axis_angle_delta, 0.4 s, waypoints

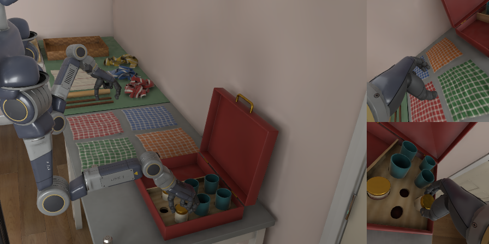R 524 -270 79, 0 0 -100, 98 -20 0, 39, tips 15 18 124, 24 72 125, 6 74 126, -10 42 56, -22 42 51. L 406 328 263, 0 0 -100, -100 0 0, 69, tips 14 -5 124, 24 -88 126, 7 -89 125, -10 -40 66, -21 -39 60. Base. Camera 95 -1173 952, 37 80 -47, 92 -39 5

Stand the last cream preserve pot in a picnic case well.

right position: 0.0 0.0 -1.2; rotation: -0.53 -0.85 0.08 0.5; gripper: 2.5; thumb: 0.1 1.2 -0.2; index: -0.1 -0.5 -0.1; middle: 0.1 -0.7 -0.2; ring: 0.0 0.0 0.0; little: 0.1 -0.1 0.1
left position: 0.0 0.1 -0.1; rotation: 0.13 -0.19 -0.97 0.4; index: 0.0 0.0 0.0; middle: 0.0 0.0 0.0; ring: 0.0 -0.1 0.0; little: 0.0 0.0 0.0
base: 0.0 0.0 0.0
